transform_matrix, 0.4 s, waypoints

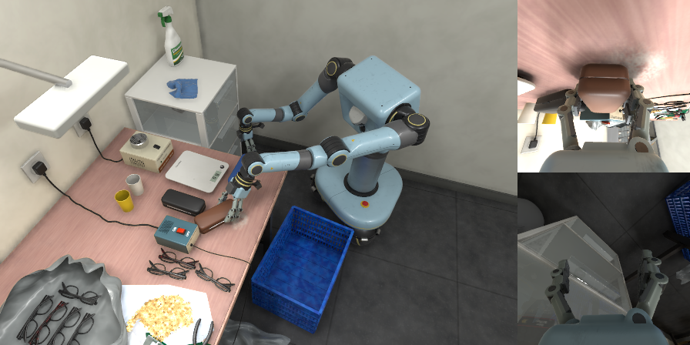R 540 -378 467, -1 -1 -100, 0 100 -1, 104. L 884 154 758, 56 5 -82, -9 100 0, 64. Camera 1113 885 1840, -30 -59 -75, -89 46 -1
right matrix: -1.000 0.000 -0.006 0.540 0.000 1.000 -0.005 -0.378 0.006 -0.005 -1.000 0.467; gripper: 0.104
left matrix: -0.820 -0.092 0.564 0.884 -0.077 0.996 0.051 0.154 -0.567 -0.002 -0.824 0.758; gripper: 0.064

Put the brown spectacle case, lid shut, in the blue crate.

right matrix: -1.000 0.000 -0.007 0.540 0.000 1.000 -0.005 -0.378 0.007 -0.005 -1.000 0.467
left matrix: -0.820 -0.093 0.565 0.837 -0.077 0.996 0.051 0.177 -0.568 -0.002 -0.823 0.806; gripper: 0.054
